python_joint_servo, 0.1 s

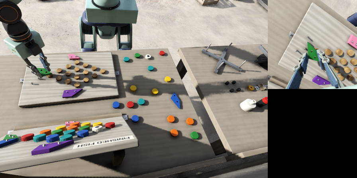R joints 22 37 -22 109 22 39 72, 389 -294 75, -1 1 -100, -78 63 1, 32. Torso joints 350. Base. Camera 868 -23 639, -53 18 -83, 14 98 13
arm.servo_j([0.386, 0.649, -0.381, 1.904, 0.377, 0.673, 1.254])
arm.gripper.move(0.032)
torso.move(0.350)
base.move(0.000, 0.000, 0.000)

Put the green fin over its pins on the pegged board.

arm.servo_j([0.424, 0.686, -0.423, 1.873, 0.426, 0.679, 1.335])
arm.gripper.move(0.000)
